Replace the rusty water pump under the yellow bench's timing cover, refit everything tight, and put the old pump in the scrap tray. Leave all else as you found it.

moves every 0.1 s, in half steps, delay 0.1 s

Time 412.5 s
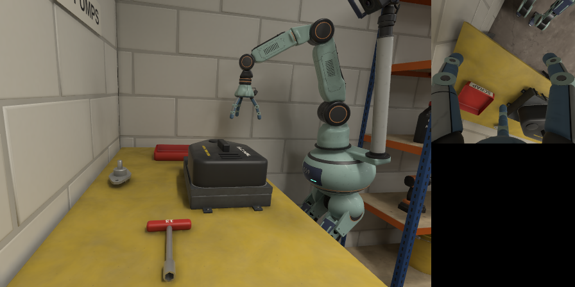C512 R536526551500600500525500403142t500418647i571541647m429541647e614427543

hold
R500494500
R498478499e500480500
R497460501e499460502
R496454499e499448502
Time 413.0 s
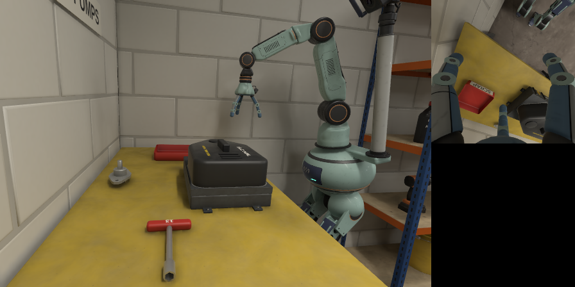C512 R536520551500600500525500403142t500418647i571541647m429541647e615423543

R497462501500500500500e496450502
R502472501e493456503
R504492501e494476501
hold
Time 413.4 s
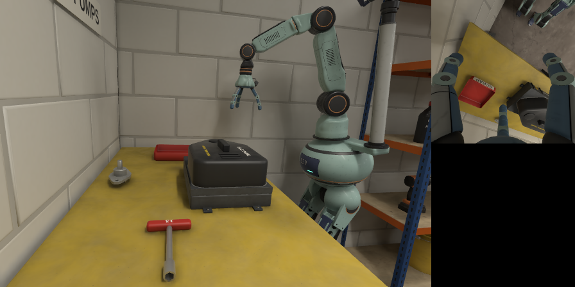C512 R536515551500600500525500403142t500418647i571541647m429541647e614414543

hold
R503494502500500500500
hold
hold
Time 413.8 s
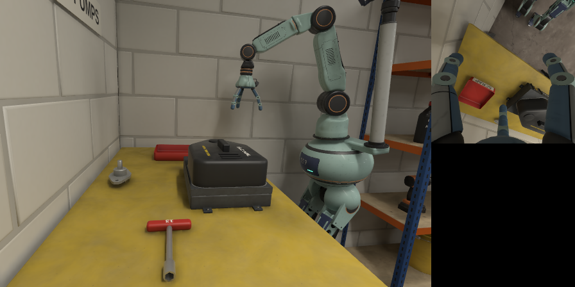C512 R536515551500600500525500403142t500418647i571541647m429541647e614414543

R498500499 B502502500
B504505499
B507509498
B510514498
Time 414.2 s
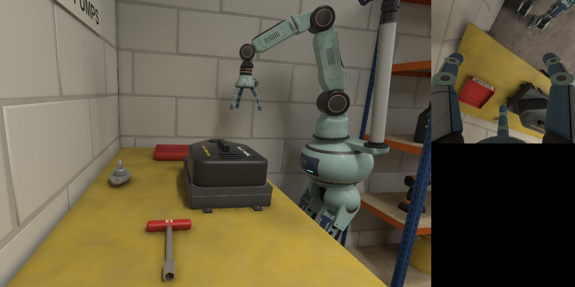C512 R535515549500600500525500403142t500418647i571541647m429541647e613414541

B514518498
B516522497
B519525496
B521527496
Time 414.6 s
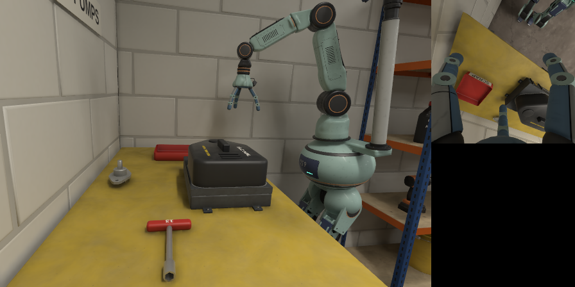C512 R531515539500600500524500403142t500418647i571541647m429541647e608414530

B523530496
B524532496
B526534495
B528536495
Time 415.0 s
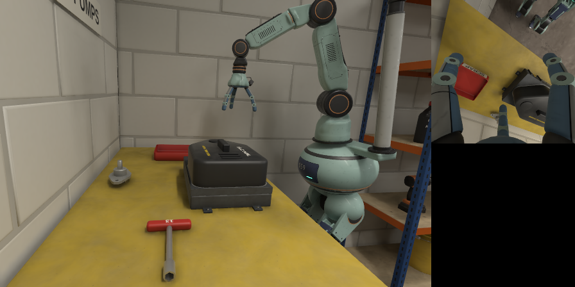C512 R524515524500600500523500403142t500418647i571541647m429541647e601414515

B528537495
B528537494
B528537494
B528537495
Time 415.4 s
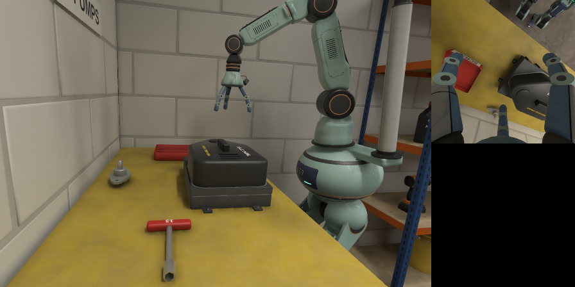C512 R517515509500600500521500402142t500418647i571541647m429541647e595414501

B528536495
B527535495
B525533495
B523531495
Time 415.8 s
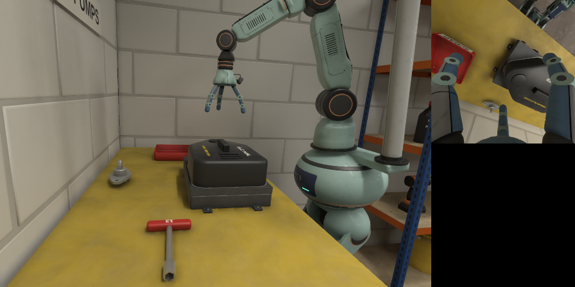C512 R508515490501600500520500402142t500418647i571541647m429541647e585414479

B521528496
B520526497
B518523497
B514519497
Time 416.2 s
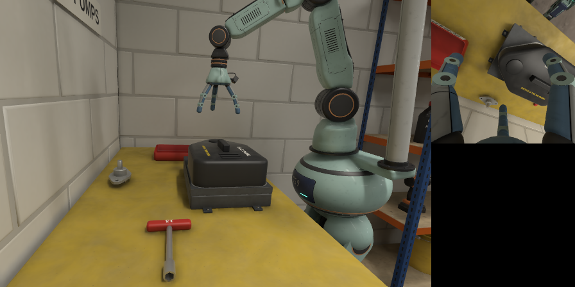C512 R501515478501600500519500402142t500418647i571541647m429541647e578414466

B511515497
B509511498
B506507499
hold
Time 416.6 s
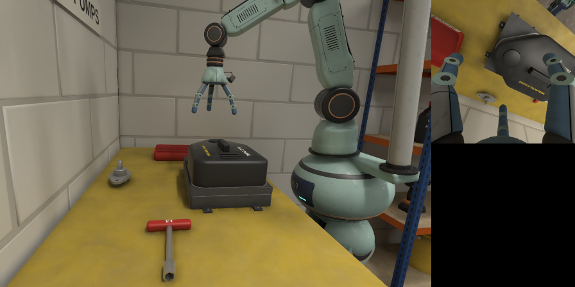C512 R498515473501600500518500402142t500418647i571541647m429541647e575414460

hold
hold
hold
hold
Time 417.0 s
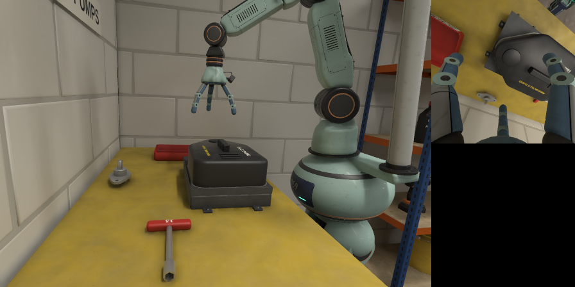C512 R499515473500600500518500402142t500418647i571541647m429541647e575414460

R501480496500522500500
R503460488500548500500
R511460459500574500500
R515472428500592500500
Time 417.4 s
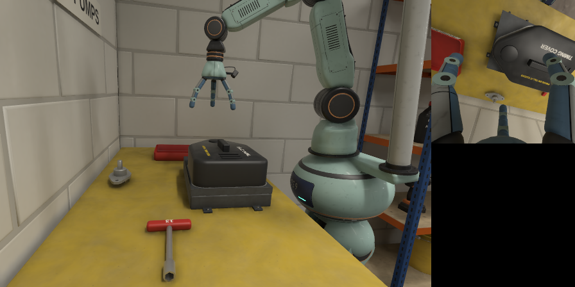C512 R500509469500600500484500401142t500418647i571541647m429541647e579413459

R520482407500600500500
R520490400498602499500
R521502405497600501500
R518512418497596501500
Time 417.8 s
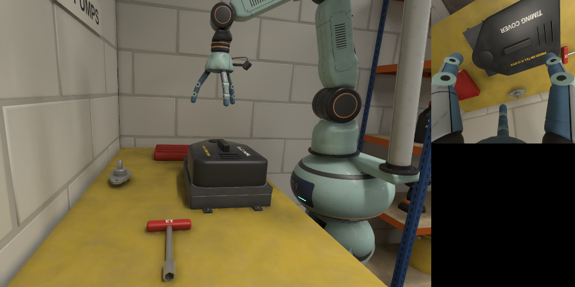C512 R504506449500600501421500439142t500418647i571541647m429541647e584412456

R512528447498582499500
R506540477498560499500
R502528494497532501500
R500510500497510501500
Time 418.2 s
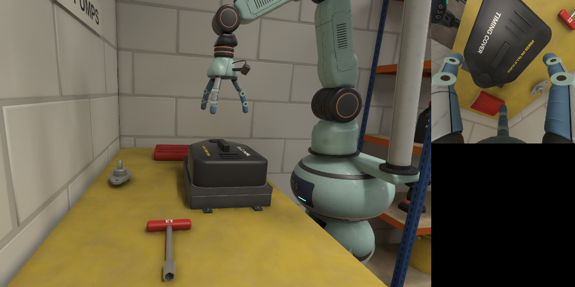C512 R506513441500600501402500481142t500418647i571541647m429541647e583412455

hold
hold
Rt500505500i497498500m503498500
Rt500510502i488493503m512493503
Rt500521505i479488505m521488505
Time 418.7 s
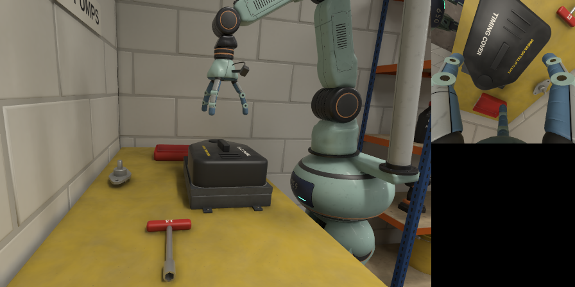C512 R506513441500600500402500481138t500423647i567539647m433539647e583412455

Rt500522504i478488504m521488504
Rt500519503i482490502m518490502
Rt500512500i487493499m513493499
Rt500510499i490494498m510494498
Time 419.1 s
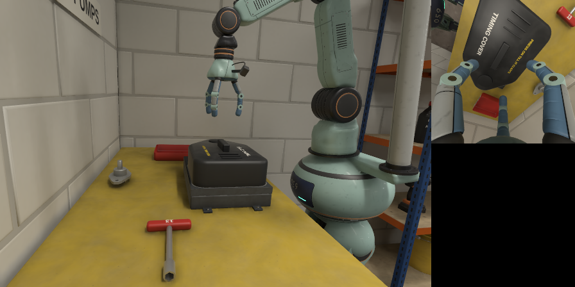C512 R506513441500600500402500481088t500446652i544526651m456526651e583412455

Rt500509498i492495498m508495498
Rt500512496i492495497m508495497
Rt500510496i494496497m507496497
hold
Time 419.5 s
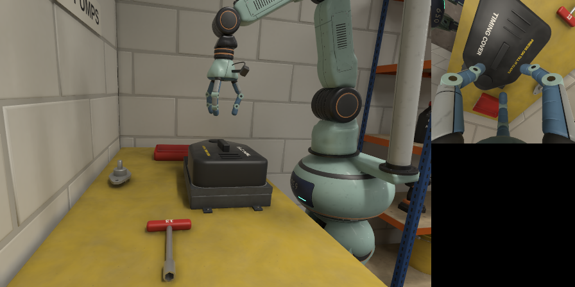C512 R506513441500600500402500481064t500460648i534520648m466520648e583412455

Rm502499499
R500504500
R503520499
R506540499
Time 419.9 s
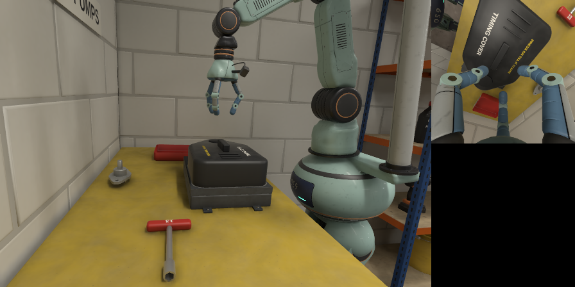C512 R506515441500600500402500481059t500462647i533519647m467519647e582413455

R506554499
R507558500
R508562498500502500500
R508560498
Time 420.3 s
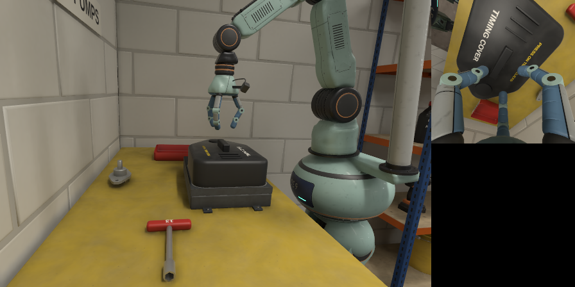C512 R507527441500600500402500482059t500462647i533519647m467519647e577414454

R506556499
R503548499
R502542501
R500536500
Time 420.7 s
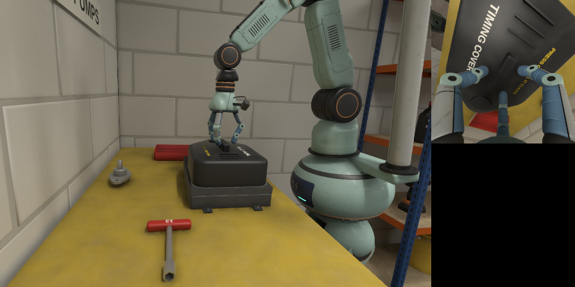C512 R508538441500600500402500482059t500462647i533519647m467519647e570416453

R500522500
hold
Ri500501500
Rm500501501
Rt500505500i495498500m505498500
Rt500511500i490495500m510494500
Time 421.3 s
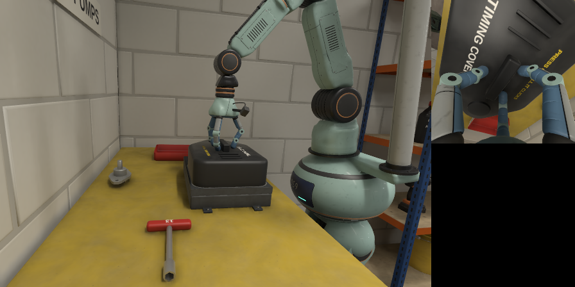C512 R508540441500600500402500482059t500462646i533518646m467519646e569417452

Rt500512500
Rt500512500i490494500m510494500
Rt500512500i490494500m511494500
Rt500513500i490494500
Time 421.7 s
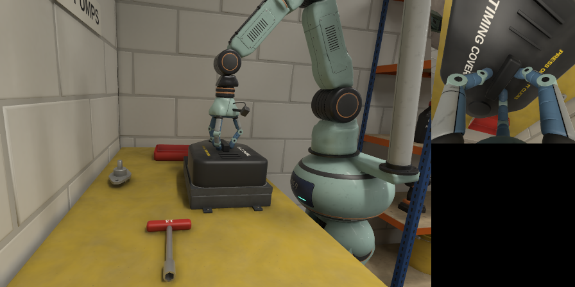C512 R508540441500600500402500482039t500473647i523514647m476514647e569417452

Rt500505497i491495496m509496496
Rt500518489i475486484m523486485
Rt500529479i463478468m535478470
Rt500532478i466476468m533477470
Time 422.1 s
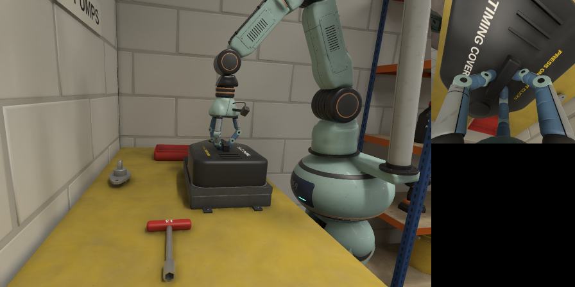C512 R508541441500600500402500482025t500478646i516512645m484512645e569417452

Rt500534478i475476476m526476476
Rt500532480i480476480m521476479
Ri481475480
Rt500533479m520475479
Ri482474479m519475479
hold
R502496501i483474480m518474480
R502488501
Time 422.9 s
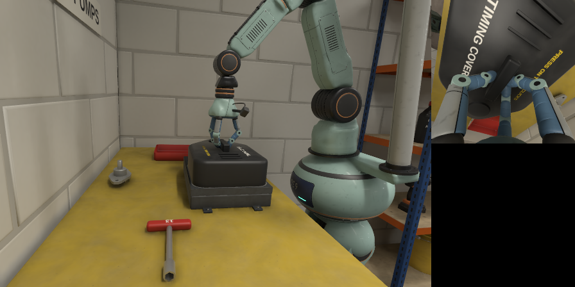C512 R508541441500600500402500482014t500479645i505511641m493511641e569417452

R502482501t500534477i484473480m517474480
R502474501t500536475i485473481m516473480
R500470500t500535477i486473481
R498458499m515473481
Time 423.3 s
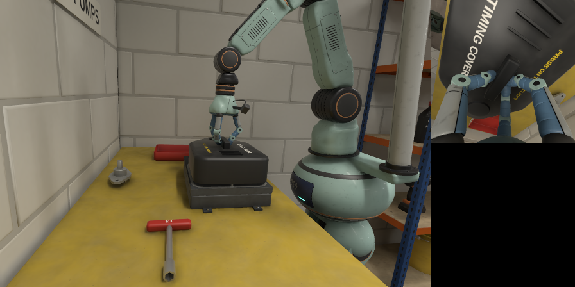C512 R508537441500600500402500482014t500478645i505510641m493510641e572416453

R498440499i487472482m514473481
R500430500
R502438501t500536476i489472483m513473482
R502452501m512472482
